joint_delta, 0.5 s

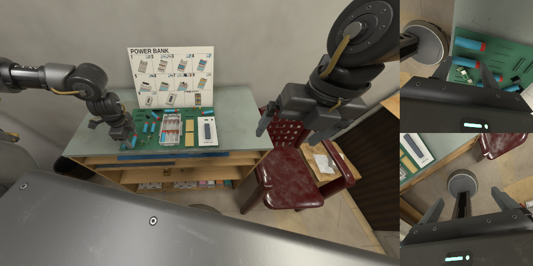R joints 153 21 -118 135 -46 39 -155, 337 -146 1171, 0 0 -100, 0 -100 0, 110. L joints 109 61 -122 132 -73 -3 82, 376 383 925, 0 0 -100, 97 25 0, 64. Torso joints 745. Base. Camera 121 16 1431, 57 12 -81, 21 -98 0

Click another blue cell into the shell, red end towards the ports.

R499500499501500498500500 L499362545489508543627491 T501 B500500500
